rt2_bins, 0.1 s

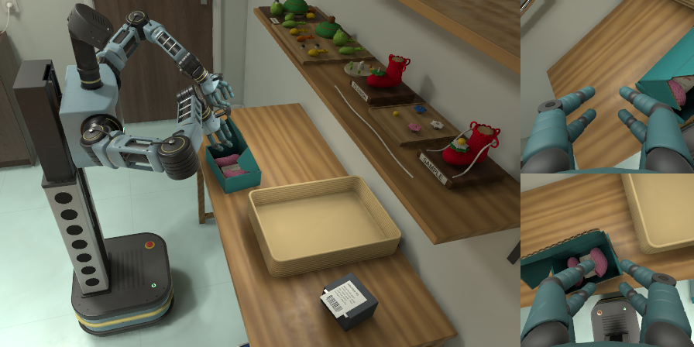R 464 -114 233, 52 1 -85, -17 -98 -12, 33, tips 19 -24 131, 19 24 131, -19 25 131, -19 -25 131. L 532 171 230, 65 -8 -75, -51 -78 -36, 32, tips 19 24 131, 19 -24 131, -19 -24 131, -19 24 131. Base. Camera 211 -1249 1070, 25 72 -64, 96 -28 7

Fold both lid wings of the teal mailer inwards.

0 130 126 126 123 125 140 179 128 128 128 128 128 128 128 128 128 128 128 128 120 123 127 124 129 137 183 128 128 128 128 128 128 128 128 128 128 128 128 128 128 128
